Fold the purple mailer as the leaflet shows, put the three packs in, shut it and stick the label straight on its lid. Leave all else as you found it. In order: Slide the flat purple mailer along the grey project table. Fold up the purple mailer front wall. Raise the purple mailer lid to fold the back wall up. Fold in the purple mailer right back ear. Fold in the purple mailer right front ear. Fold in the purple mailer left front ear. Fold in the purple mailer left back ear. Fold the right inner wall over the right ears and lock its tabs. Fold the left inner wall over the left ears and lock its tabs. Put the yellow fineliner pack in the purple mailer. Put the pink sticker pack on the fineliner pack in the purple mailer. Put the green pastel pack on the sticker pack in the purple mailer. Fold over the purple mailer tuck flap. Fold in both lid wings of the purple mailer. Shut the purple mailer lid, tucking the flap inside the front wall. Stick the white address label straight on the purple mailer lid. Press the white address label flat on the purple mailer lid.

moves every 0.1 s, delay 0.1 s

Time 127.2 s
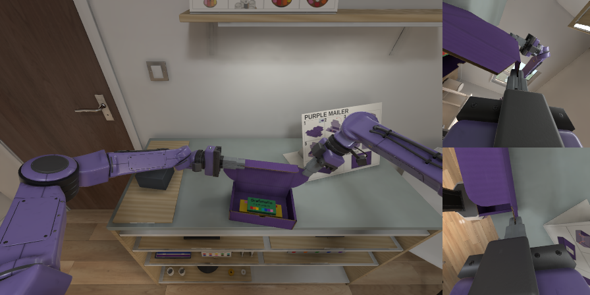C540 R574623358463593506515500599002e610566272 L520611357599499485504405531002e408579313 E514541

L500517504559499491500
L500514505549499492500
L500510505539499494500
R500500499 L500506504525499496500
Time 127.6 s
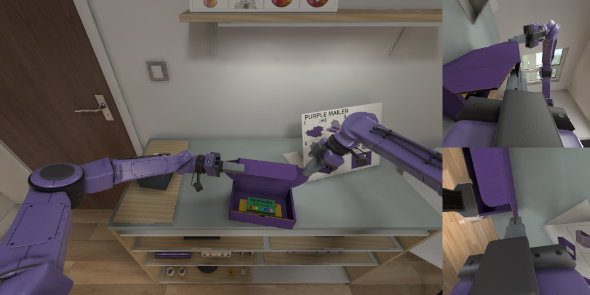C540 R574623358463593506515500599002e610566272 L520618357599500484494409458002e409585313 E514541

L500502502511499498500
L500496499491499501500
L499490496471499504500
L499484495452499507500
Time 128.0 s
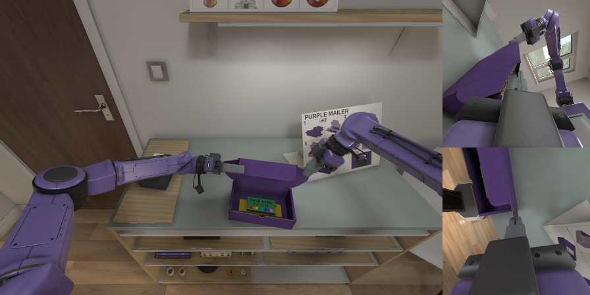C540 R574623358463593506515500599002e610566272 L520619358599501485491419442002e409587313 E514541

L499480495440499508500
L499478498434499509500
L500479501435499509500
R500500499500500499500 L500483503445499507500
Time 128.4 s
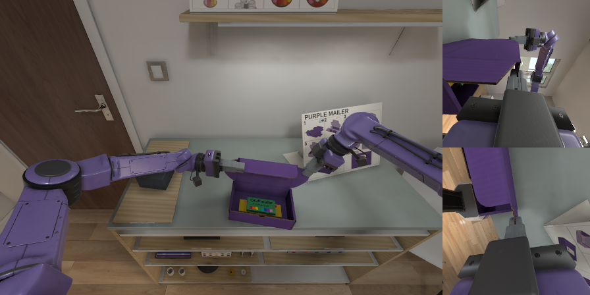C540 R574623358462592506515500599002e610566272 L520614356599501485500400496002e408581313 E514541

L500487504459499506523
L500492503473499503500
L499495502484499502516
L490498503490500501500
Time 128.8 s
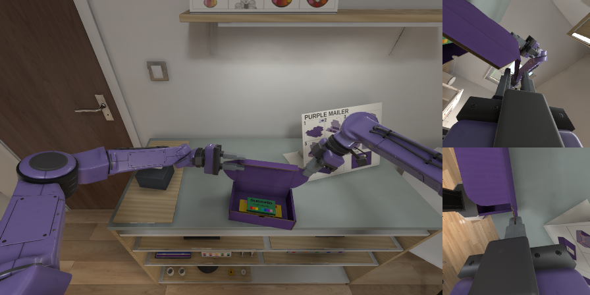C540 R574623357463593506515500599002e610566272 L520609357599500485507412546025e409576313 E514541

L480498504493500501500
L470498506494500501500
L467498503499501501500
L473496492515509504500
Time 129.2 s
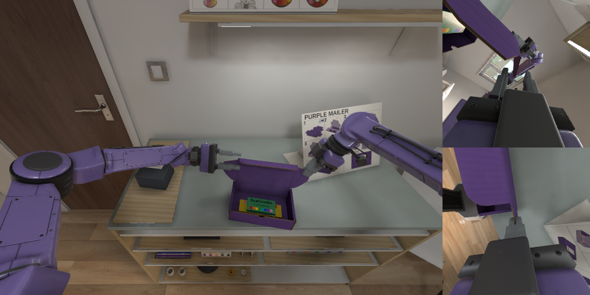C540 R574623357463593506515500599002e610566272 L515608359599500485508417555035e407575312 E514541

L481494479534518507500
L487495472549525509500
L488499472556529510500
L487504477558530511500e503477498
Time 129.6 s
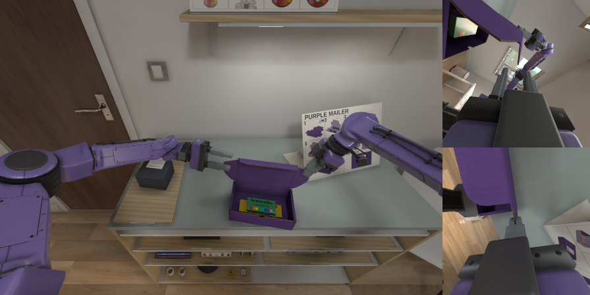C540 R574623357463593506515500599002e610566272 L508607354596511473519406530035e404571310 E514541

L487508485559531511500e505479499
L487511494558532511500
L489513503557532512500
L491514512556532513500
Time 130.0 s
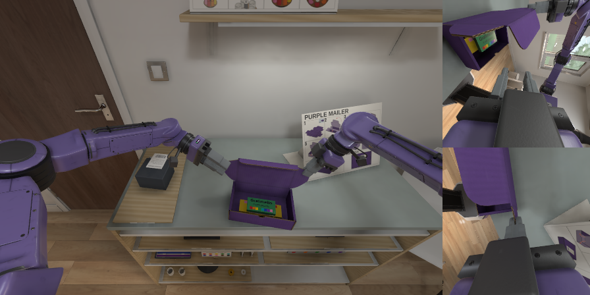C540 R574623357463593506515500599002e610566272 L504609348581543461528412462035e405564309 E514541

L493514520556532513500
L496511529555531515500
L499507536554530516500
L502501543553529518500
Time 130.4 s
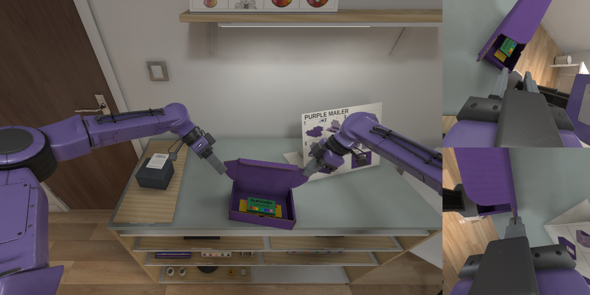C540 R574623357463593506515500599002e610566272 L501613353561574473515456412035e409557310 E514541

L504496545550527518500e522479501
L504494535537520513500e516486501
L503495521522511508500e508493500
hold
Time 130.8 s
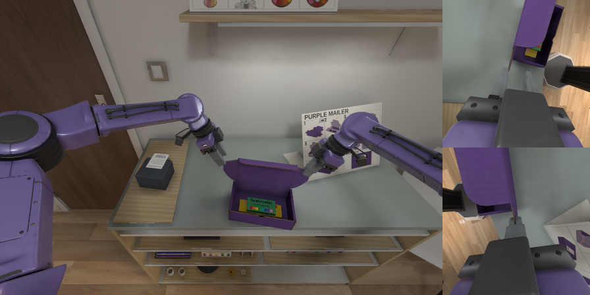C540 R574623357463593506515500599002e610566272 L502613366542591503489508401035e416550310 E514541

hold
hold
hold
hold
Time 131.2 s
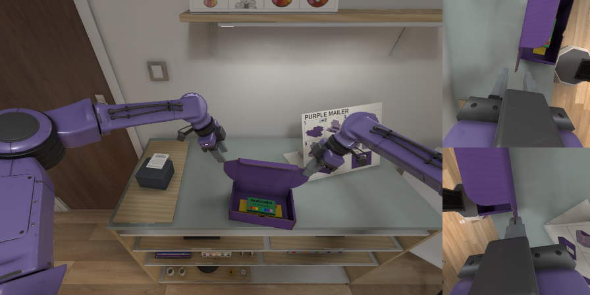C540 R574623357463593506515500599002e610566272 L502612368539592509485516402035e417549310 E514541

hold
hold
L501501500
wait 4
Le497507502
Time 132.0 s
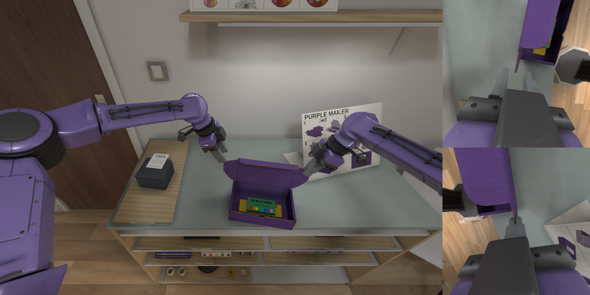C540 R574623357463593506515500599002e610566272 L502613368539592509486516402035e417550311 E514541

Le494515504
Le491526507
Re500504501 L500500500e490533508
Le491537508
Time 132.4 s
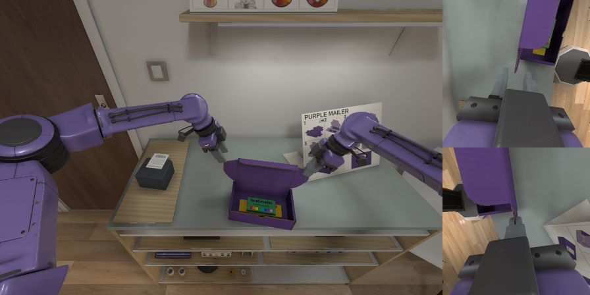C540 R574623357463593506515500599002e610566272 L503613368539592509485515402035e416553312 E514541

Le493537507
Le496538507
Le498537506
Le501538506
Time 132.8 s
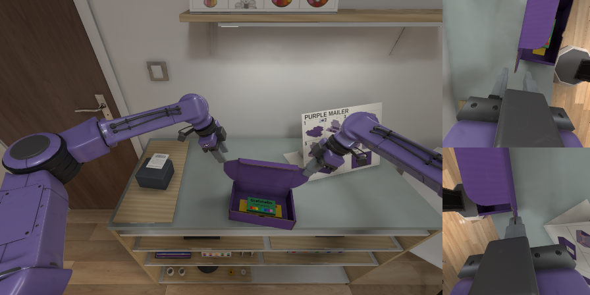C540 R574623357463593506515500599002e610567272 L503613368539592509485515402035e413565314 E514541

Le501539504
Le503534504
hold
hold
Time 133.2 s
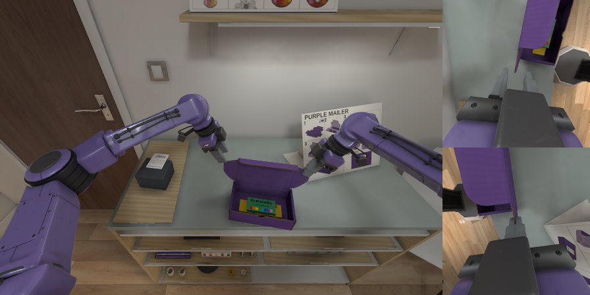C540 R574623357463593506515500599002e610567272 L503612368539592509485516402035e414576315 E514541

hold
hold
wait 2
Re501505501
Re502510501
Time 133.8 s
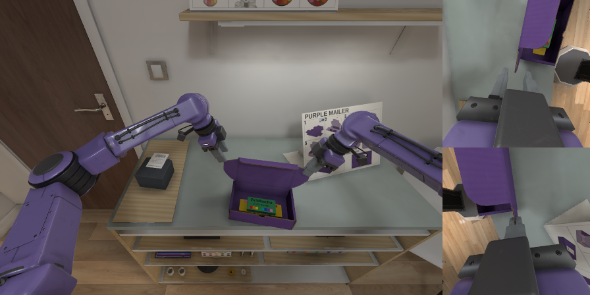C540 R574622357463593506515500599002e610567272 L502612368539592509486516402035e414578316 E514541

Re503517501
Le501504500
hold
hold
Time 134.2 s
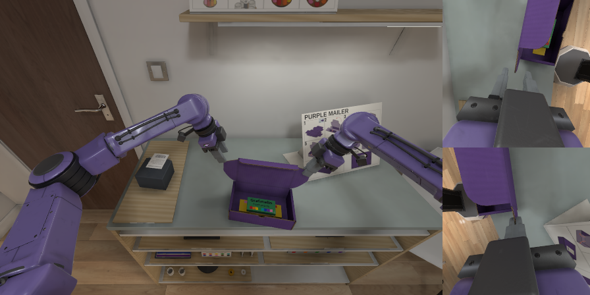C540 R574623357463593506515500599002e611571272 L502613368539592509486516402035e414579316 E514541

hold
hold
L504510499496500500500
L508521498491500501500
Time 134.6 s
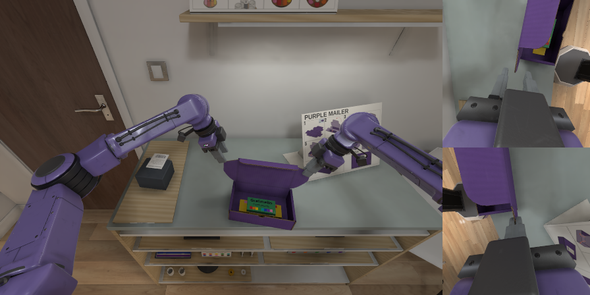C540 R574623357463593506515500599002e611572272 L502613368539592509486516402035e414580316 E514541

L512530498488500502500
L513531498487500502497
L510523499490500502500
L505513499
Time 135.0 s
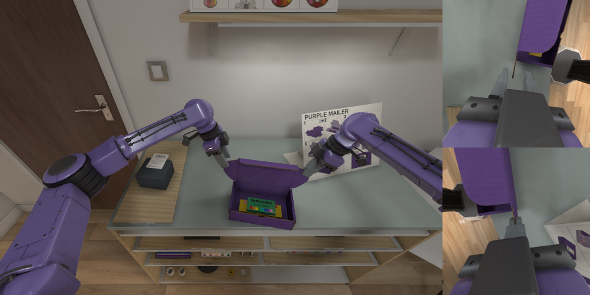C540 R574623357463593506515500599002e611572272 L505620368538593499485505401035e419582317 E514541

L502505499498500500480
hold
L500500500
L500500500500500500488
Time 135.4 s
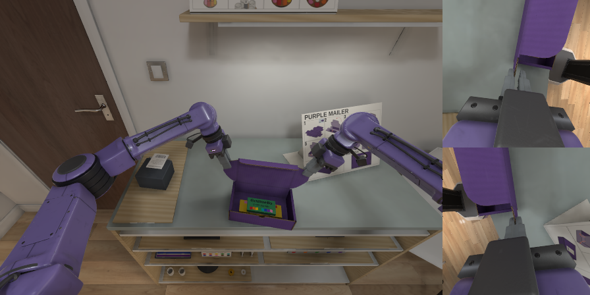C540 R574623357463593506515500599002e611572272 L507623368537593494485500401012e421582318 E514541

hold
R500501500500501500500 L500500500500498500500
R499501498500509500500 L500500498500491500500
R498501495500519500500e513499486 L500500495500481500500e488500495
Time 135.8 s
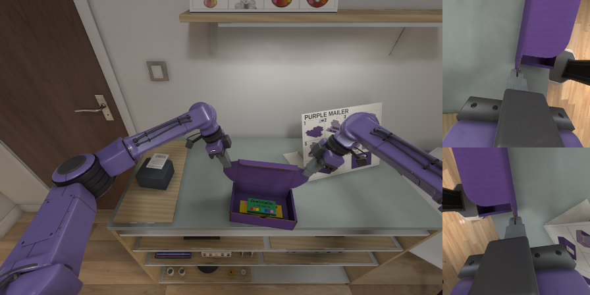C540 R574623357463593506515500599002e611572272 L507623368537593495486500401002e421582318 E514541

R497501492500529500500 L500500491500471500500e482498494
R495501489499537500500 L501500488500463500500e482495494
R493501488499543501500 L503500487499457500500e485489495
R491501488499547501500 L505500486499453500500e491486497
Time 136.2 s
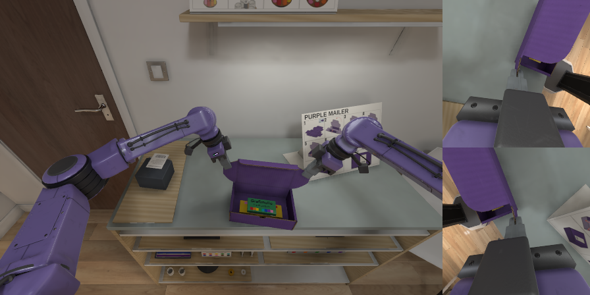C540 R574623356466593515540499592002e616571267 L507623366537593505511500401002e417582317 E514541

R489501489499550500500 L507500487499450500500e499485500
R487501490499552500500 L509500487499448500500e508483503
R486501492499553500500 L511500488499447500500e518480506
R485501494499552500500 L513500490499448500500e526479508
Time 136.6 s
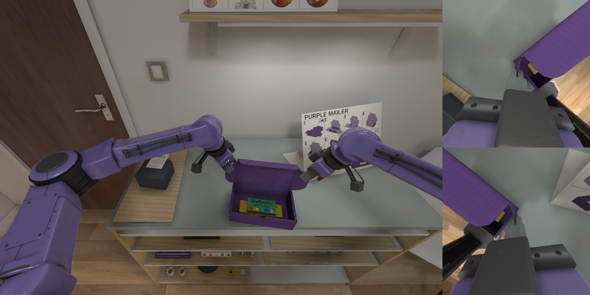C540 R571623352479593530581499559002e620565261 L508623361530593523560500420002e415578316 E514541

R485501496499549501500 L513500492499451500500
R486501498500545501500e479476515 L513500495500454500500
R488501500500540500500e477479517 L512500497500460500500
R490501500501534500500 L510500498501466500500
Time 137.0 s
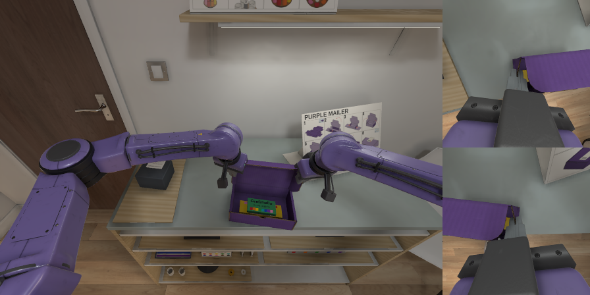C540 R566623350497593537600500508002e616557263 L512623358513593535593500463002e423570319 E514541

R493503500505523500500 L507502498505477498500
R496505498511513499500 L504504497511487497500
R498508497517505498500 L501507496518495496500e496500499
R500511496522502497500 L500510495522498496500e495506500
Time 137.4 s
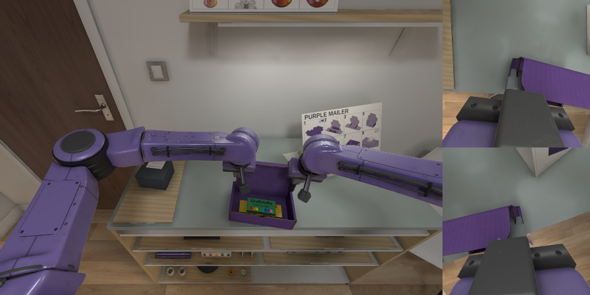C540 R564623350509591541598500478002e611552265 L515624357503591541600500493002e431566319 E514541

R500514496525501496500e513510491 L499513495526500496500e495508501
R500516496527500496500e513516494 L499515496528500496500e499510501
R500519498529500496500e512524498 L499517498530500496500e504513502
R501520499530500496500 L500519499530500495500
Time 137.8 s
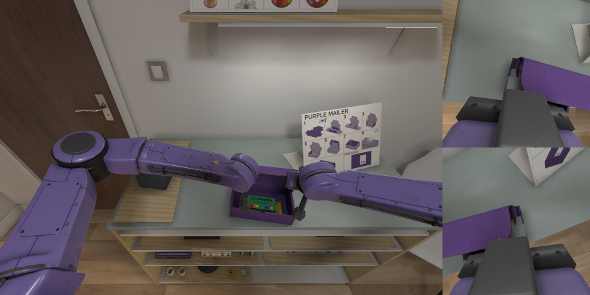C540 R563627349513577563597502477002e615554263 L515627356506577563600498493002e429568320 E514541

R501521501529500496500 L500519500530500495500
R501521502527500496500 L500519501528500495500
R501519503524501497500 L500517502525500496500
R501517502521501497500 L501515503522500496500
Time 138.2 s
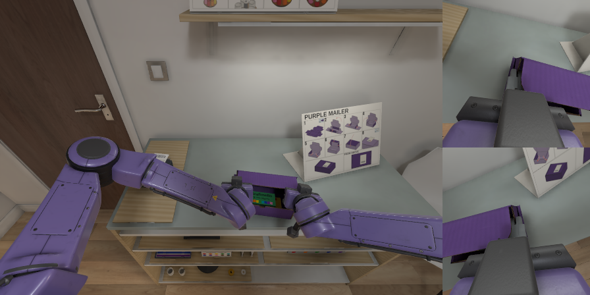C540 R563632348516552584598505479002e617563264 L514633356509553584600495492002e432572321 E514541

R501512502514501498500 L501510502515500497500
hold
hold
hold
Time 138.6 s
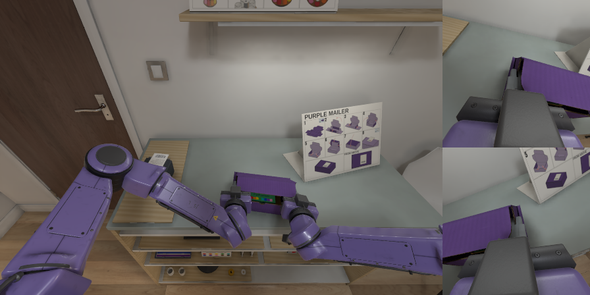C540 R563636349517535592598507479002e617571266 L515637356511536593599494491002e436578321 E514541

hold
hold
hold
L500500500501500500516
L500502499
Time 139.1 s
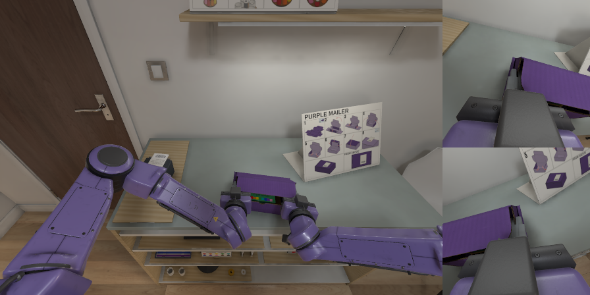C540 R563637349517535592598506479002e617572266 L515637356511536593599494491002e436578321 E514541

L500505497
L500506494
L499504490
L498500484
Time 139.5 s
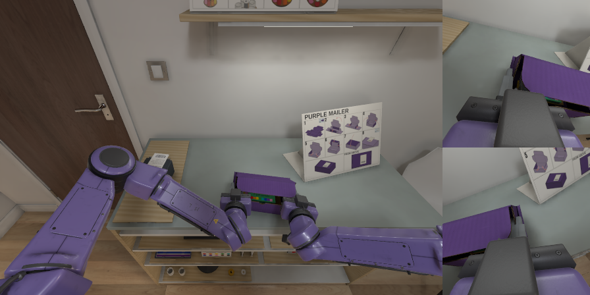C540 R563637349517535592598506479002e616572266 L515638355511535593599494491018e437579321 E514541

L498496479e497507500
L497493477e498509499
L495492477498499501500e490513499
L479489486490497510500e476506497
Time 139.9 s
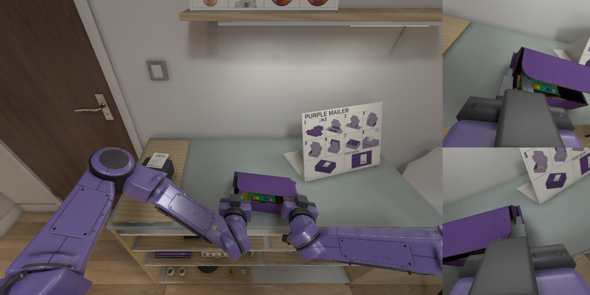C540 R563636349517535592598506479002e617572266 L514636349511535593599494491018e436580321 E514541

L462489496479496520519e464491495
Re500501500 L451488506469497527500e457476492
L450490512462500528526e457470490
L458495519455505523500e460476488
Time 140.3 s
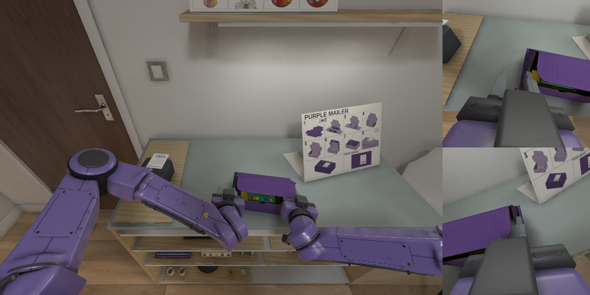C540 R563637349517535592598506479002e617572266 L503634348498555583599512494050e428580320 E514541

L469498526449509516519e467487489
L478501531446513509500e478496492
L485500532446516501515e492503497
L492500531451519490500e496513499
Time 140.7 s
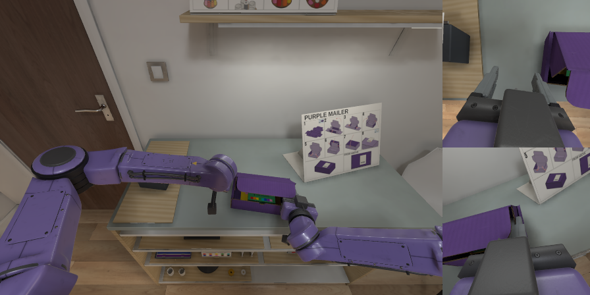C540 R563637349518535592598506479002e617572267 L492634356490589544594523475087e417575317 E514541

L497501530456520479505
L502502528462521468500
L506502528467520459500
L516501526476516454500e509537501
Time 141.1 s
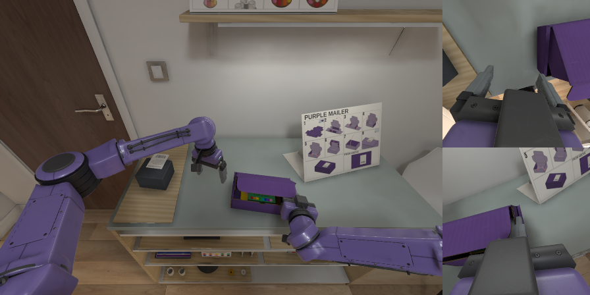C540 R563637349517535592598506479002e616572266 L491634364510600501588492454094e416579316 E514541

L527500525485512452500
L541500523495506451500
L551500521503500451500
L558499520508496451500
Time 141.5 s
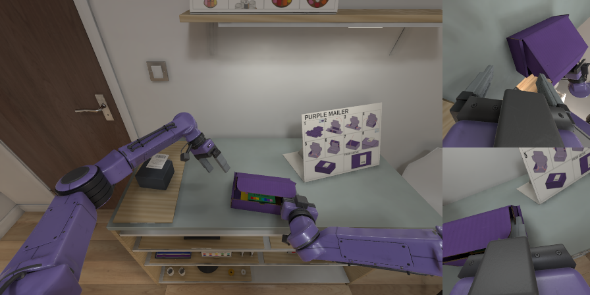C540 R564637349518535592598506479002e617572266 L500635372560577476559438449094e419590317 E514541

L557497520510493454500e516546490
L542498515508494467500e515536492
L524499509505496481500
hold
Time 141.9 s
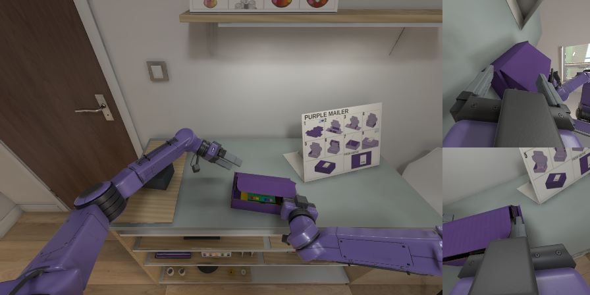C540 R563637349518535592598506479002e616572266 L516634378588544485530422445094e424603314 E514541

hold
hold
hold
L515506498
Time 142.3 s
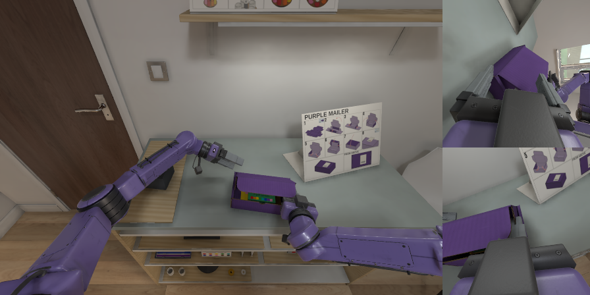C540 R563637349518535592598506479002e617572266 L517634379590541486527422444094e425605314 E514541

L528512497
L540517495499501500500
L543518495
L537516491500501500500
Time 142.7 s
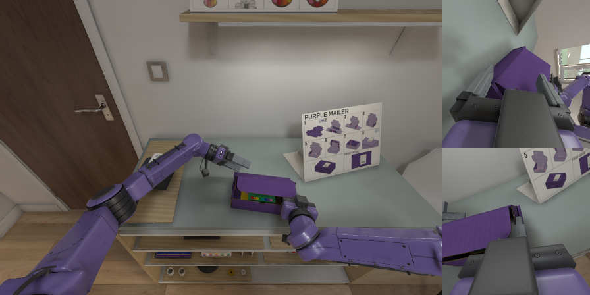C540 R563637349518535592598506479002e617572266 L525637378590540486526421444094e430606315 E514541

R500501500500500500516 L527513489502501500500
R500503499 L516508490502501500500
R499505498 L507504494502501500500
R498505494
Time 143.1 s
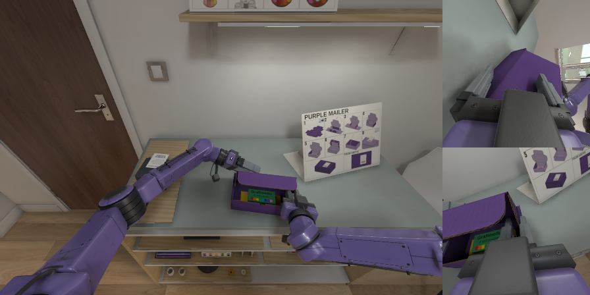C540 R563637349518535592598506479018e616572266 L534641375590541485526422443094e436607315 E514541

R497504490
R496500484 L500500499
R496495479
R496492477
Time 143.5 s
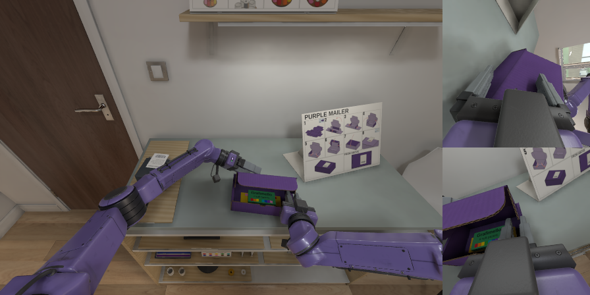C540 R563639346518535592598506479018e617573266 L534641374590541485525422442094e436608315 E514541

R498490476499499500500
R510484477493498500500
R524477479486496501490
R529469480479495501500
